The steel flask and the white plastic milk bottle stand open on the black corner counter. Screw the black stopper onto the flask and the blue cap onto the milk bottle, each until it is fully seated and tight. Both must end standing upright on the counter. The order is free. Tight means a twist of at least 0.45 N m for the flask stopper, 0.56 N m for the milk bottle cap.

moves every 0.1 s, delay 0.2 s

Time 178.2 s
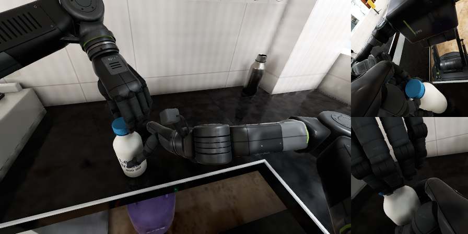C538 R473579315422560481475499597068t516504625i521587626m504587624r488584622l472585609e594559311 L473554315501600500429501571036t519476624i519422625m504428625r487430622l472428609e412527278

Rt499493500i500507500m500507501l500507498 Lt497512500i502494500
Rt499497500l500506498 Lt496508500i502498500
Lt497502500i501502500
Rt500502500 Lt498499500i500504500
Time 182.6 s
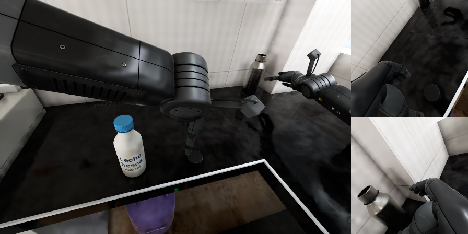C538 R619567418452537579586501552096t515488623i521605624m504607625r487607622l473602604e620555289 L516575322499600499484499401080t515501624i521406625m504405625r487406622l473406607e442501271

hold
L499499498500500500500
L499499499
hold
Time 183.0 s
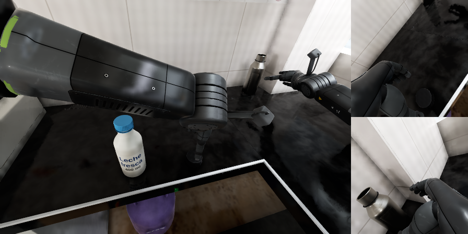C538 R618567419452537580586500551096t515488623i521605624m504607625r487607622l473602603e620555289 L518578322500600500488500401080t515501624i521406625m504405625r487406622l473406607e443503273

R499499499
hold
hold
hold
hold
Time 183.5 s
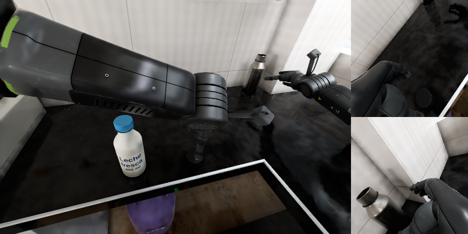C538 R619567419452537580586500551096t515488623i521605624m504607625r487607622l472603603e619555289 L518578322500600500488500401080t515501624i521406625m504405625r487406622l473406607e443503273

hold
hold
R499498498
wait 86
R493505511t500504501i500499500m500499500r500499500l500499501 L498509498t500498500i500501500m500501500r500501500l500502501e500510508
R486511525501501500500t500506502i500495501m500495500r500495500l500497502 L497519498t500494500i500505500m500505500r500505500l500503501e497520515
R479516535i500495501 L497528499i500505500e495529520
R479516537i500496501m500495500r500495500 L497529500t500498500i500501500m500501500r500504500e494535522
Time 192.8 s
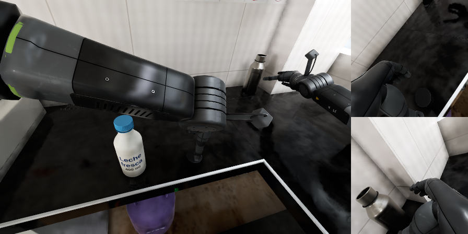C538 R616569424452537580586500551096t515491624i521603625m504605625r487605622l472602604e615556294 L518581322500600500488500401076t515499624i521408625m504407625r487407622l473408608e442506276

R482514532t500503501m500501500 L499525499t500493500i500504500m500502500e495533519
R485509525t500509501i500496501m501500500r500495500l500498501 L500519498t500497500i500503500m500502500r500502500l500504501e497531516
R489506518t500503500i500496500m500495500l500497501 L500515497t500496500i500505500m500505500r500504500e498523511
R491503513m500496500r500497500 L499512498t500499500i500501500m500501500e499517508
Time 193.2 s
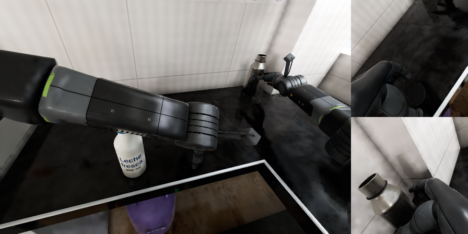C538 R609576436452537580586500551089t515497625i521599626m504602625r488599622l472599605e601558307 L518591322500600500488500401065t515492624i521413625m504411625r488411622l473410609e440518282

R494502506t499498499m500495500 L499506498t500491500i500504500m500502500e501511505
Rt500504500i500499500m500499500r500499500 Lt500499500i500501500m500502500
Rt500515501i500493501m500496500 Lt500496500i500503500
Rt500501500i500497500m500496500r500497500l499501500 L500499499i500503500m500502500r500503500l500502500
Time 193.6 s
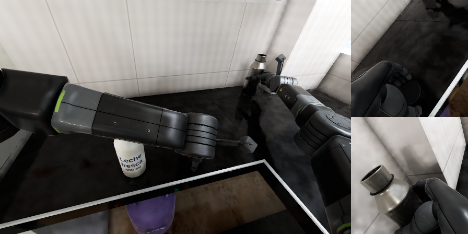C538 R607577441452537580586500551082t515499625i521595626m504597625r488596622l473593608e591559312 L518595322500600500488500401057t515487624i521416625m504414625r488415622l473413609e439523285

Rt500495499i500498499m500495500r500495500l499496501 Lt500496500i500505500m500505500r500505500l500504500
Ri500500499m500495500r500495500l499495501 Lt500496500i500505500r500505500
Ri500497500m500495500r500495500l500496501 Lt500496500i500505500m500505500r500505500l500504500
Ri500495500m500495500r500495500l500494500 Lt500497500i500505500m500505500r500505500l500504500
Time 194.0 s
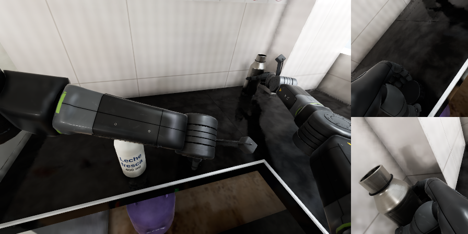C538 R607577441453537580586500551077t515499625i521591625m504591625r488592622l473589609e591559313 L518595322500600500488500401050t515484624i521421625m504418625r488419622l473417609e439523285

Rm500495500r500495500l500494500 Lt500502500i501500500m500505500r500505500
R498498497i500496500m500495500r500495500l500495500 Li500499500m500505500r500505500l500503500
Ri500495500m500495500r500495500l500495500 Lt500501500m500505500r500505500l500503500
Ri500495500m500495500r500495500l500494500 Lm500505500r500505500l500504500
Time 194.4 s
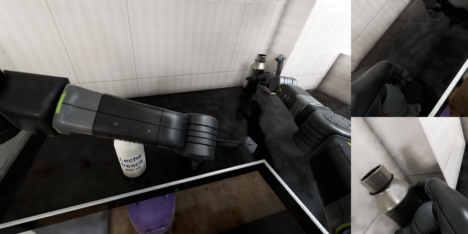C538 R607577441453537580586500551073t515498624i521586625m504585626r488586622l473582609e590559313 L518595322500600500488500401047t515485624i521422625m504424625r488425622l473421609e439523285

Ri500495500m500501500r500501500l500495500 Lt501493500i500503500m500501500r500502500l500504500
Ri500495500r500502500l500495500 Lt501481497i500510499m500502499
Rt500502501i500499500m500499500r499500500l500501500 Lt502470493i500515497m500506498
Rt500511501i500496499m500495499r500499500 Lt502470492i500516497m501509497
